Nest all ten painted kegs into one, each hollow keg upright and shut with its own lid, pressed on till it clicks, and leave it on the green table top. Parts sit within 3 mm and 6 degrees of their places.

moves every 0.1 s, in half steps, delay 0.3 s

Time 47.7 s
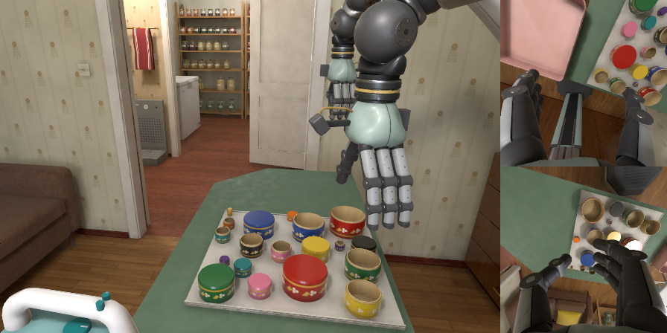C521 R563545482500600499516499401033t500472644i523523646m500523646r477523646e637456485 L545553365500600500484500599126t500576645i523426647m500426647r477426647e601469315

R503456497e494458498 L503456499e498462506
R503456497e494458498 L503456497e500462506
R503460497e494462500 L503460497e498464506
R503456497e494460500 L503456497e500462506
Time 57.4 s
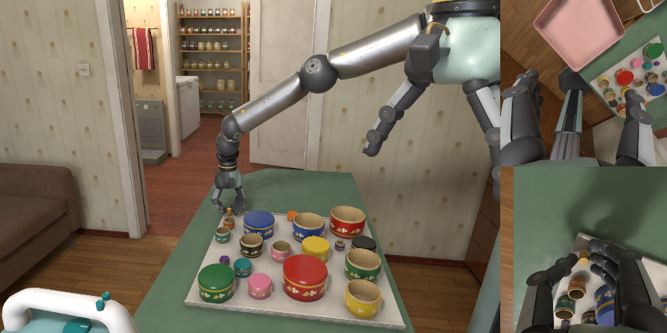C521 R483632495500600500595500531017t500482644i523517646m500517646r477517646e547518472 L551530336500600501437500578126t500576645i523426647m500426647r477426647e626444320

Rt500503499
Rt500505499i500499500m500497499r500499500
Rt500504499
hold
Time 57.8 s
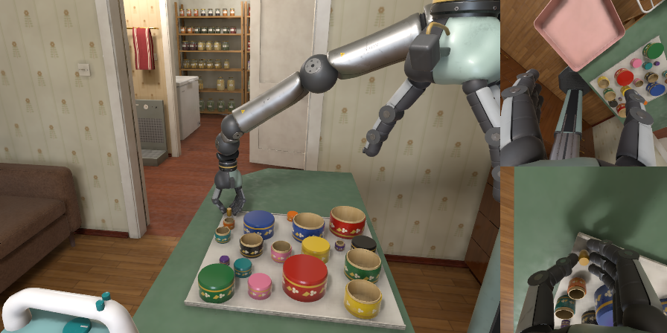C521 R483632495500600500595500531016t500483645i523514646m500516647r477514646e547518472 L552530336500600501437500578126t500576645i523426647m500426647r477426647e626444320

Rm500496499
hold
Rm500495499
hold
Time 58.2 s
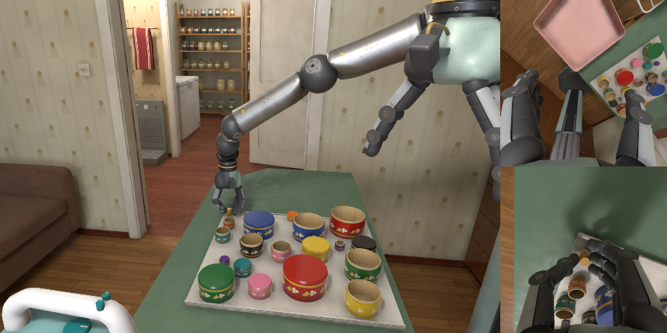C521 R483632495500600500595500531014t500485644i523513646m500517647r477513646e547518472 L551530336500600501437500578126t500576645i523426647m500426647r477426647e626444320

R507494499
hold
hold
R507496499
hold
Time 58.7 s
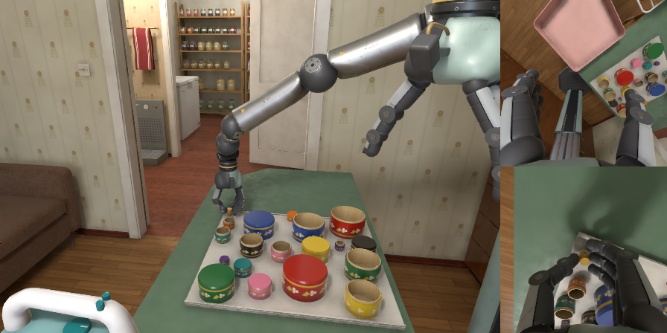C521 R483632495500600500595500531014t500485644i523513646m500516647r477513646e547518473 L551530336500600501437500578126t500576645i523426647m500426647r477426647e626444320

R507488499
R510476497
R523460492500496500500
R540446481498490499500e517434571
R550436473498484499500e529440578
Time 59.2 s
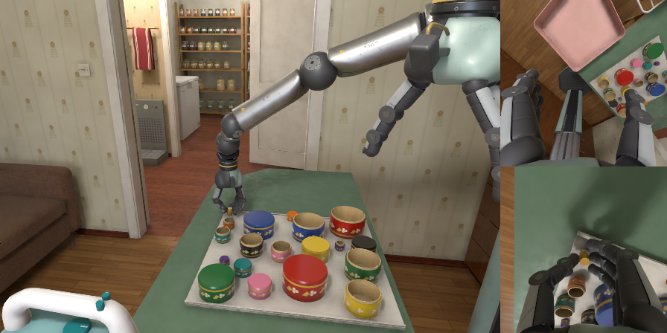C521 R483631495500600500595500531014t500485644i523513646m500516647r477513646e547517474 L551530336500600501437500578126t500576645i523426647m500426647r477426647e626444320

R562438464501478498500
R582454451501472498500
R595472441499468497500
R606484435500466496500
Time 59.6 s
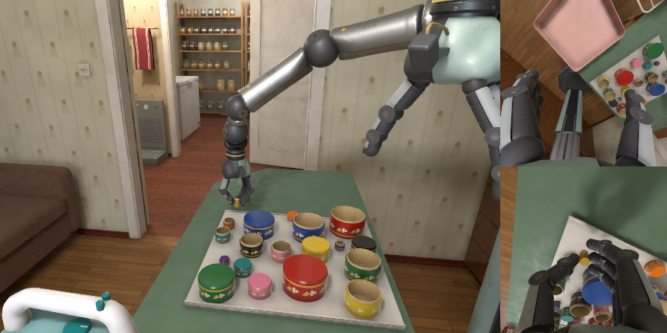C521 R491620491500600500592500539014t500485644i523513646m500516647r477513646e551503489 L552530337500600501438500578126t500576645i523426647m500426647r477426647e626444320

R613494433501462496500
R617500433501460498500
R616500432499462497500
R618498431500462496500
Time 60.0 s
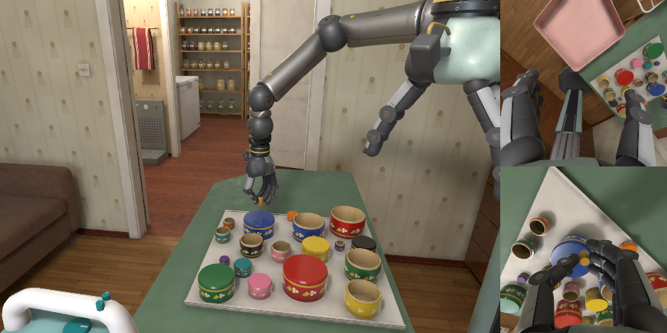C521 R512614478501600501580498560014t500485644i523513646m500516647r477513646e561493502 L552530336500600501437500578126t500576645i523426647m500426647r477426647e626444320

R616498432501462496500
R616500432501460498500
R613500433501462498500
R607498437501466496500
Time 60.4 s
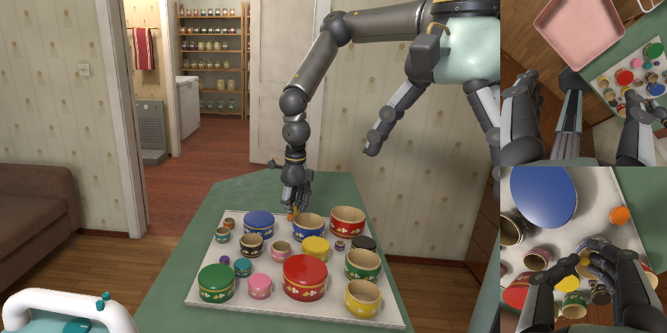C521 R537615464502600503559497580014t500485644i523513646m500516647r477513646e565490507 L552530336500600501437500578126t500576645i523426647m500426647r477426647e626444320

R592500448501470498500
R558508467501480498500
R529520486501492498500
R510532496
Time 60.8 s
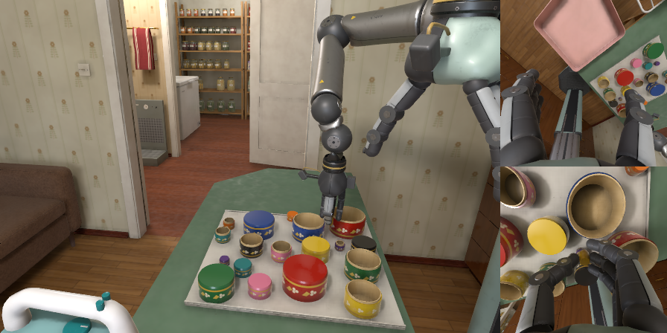C521 R560615450503600504535495593014t500485644i523513646m500516647r477513646e563493505 L552530336500600501437500578126t500576645i523426647m500426647r477426647e626444320

R504538500
R502528501e487510484
R503514499
hold
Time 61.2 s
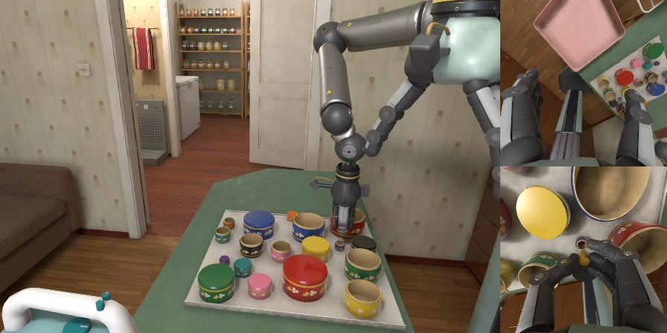C521 R565620447503600505529494595014t500485644i523513646m500516647r477513646e560497501 L552530336500600501437500578126t500576645i523426647m500426647r477426647e626444320

hold
hold
R502498501
hold
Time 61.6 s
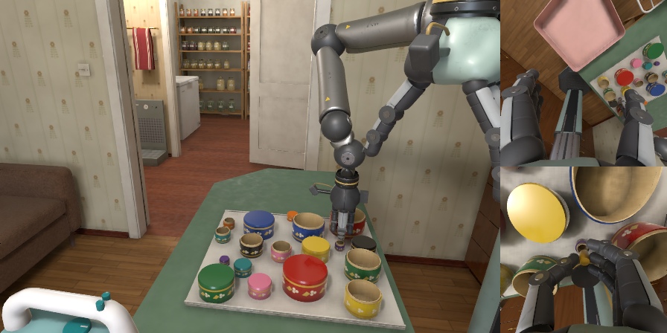C521 R565623447503600505529495595014t500485644i523513646m500516647r477513646e558499498 L552530336500600501437500578126t500576645i523426647m500426647r477426647e626444320

hold
R500500500i500499500m500494498r500499500
R498500499
hold
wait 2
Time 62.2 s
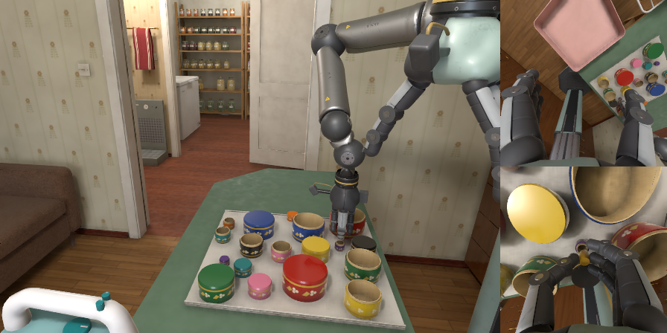C521 R565623447503600505529495595014t500485644i523513646m500516647r477513646e558499499 L551530336500600501437500578126t500576645i523426647m500426647r477426647e626444320

R503504499501498503500
R501510498
R503518499501500503500
R503522499
R503518499
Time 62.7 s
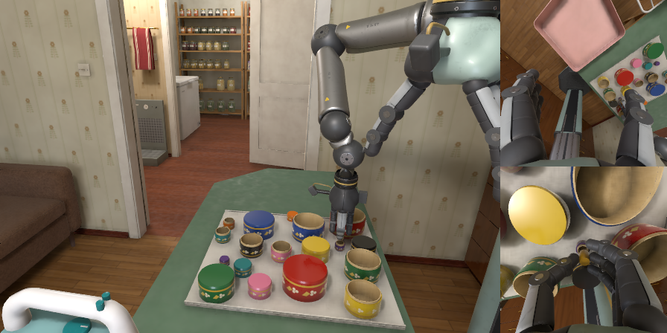C521 R565624447502600505529495596014t500484644i523512646m500516647r477512646e558499498 L552530336500600501437500578126t500576645i523426647m500426647r477426647e626444320

R503512499
hold
R502500501
hold
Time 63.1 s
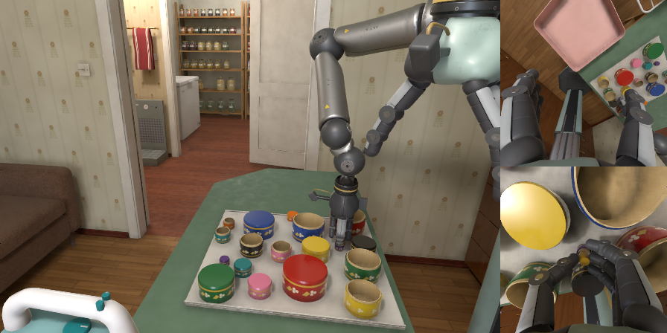C521 R564628446501600505529494596014t500484644i523512646m500516647r477512646e556502496 L551530336500600501437500578126t500576645i523426647m500426647r477426647e626444320

hold
Rt500502500m500496499
Rt500501500m500499500
Rt500499500m500501500
Ri500501500r500501500
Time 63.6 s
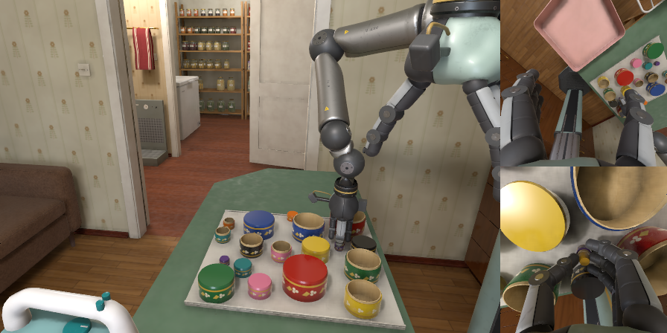C521 R565629446501600505529494596014t500484644i523512646m500516647r477512646e556502496 L552530336500600501437500578126t500576645i523426647m500426647r477426647e626444320

Rt500499500i500502500m500501500r500502500
Rt500499500m500501500
Rt500497500i500504500m500503500r500504500
Rt500494500i500507500m500504499r500507500
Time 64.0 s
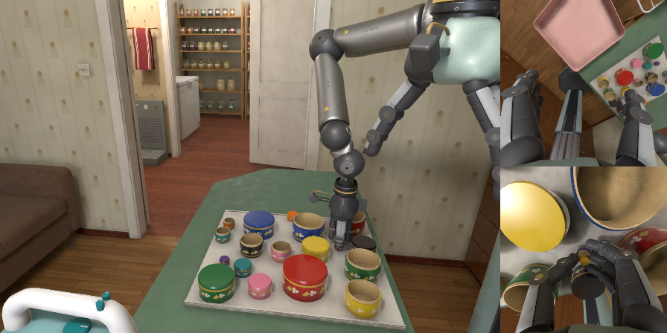C521 R564629446501600505529494596016t500483645i523512646m500518647r477512646e556502496 L552530336500600501437500578126t500576645i523426647m500426647r477426647e626444320

Rt500495500
Rm500501499
hold
hold
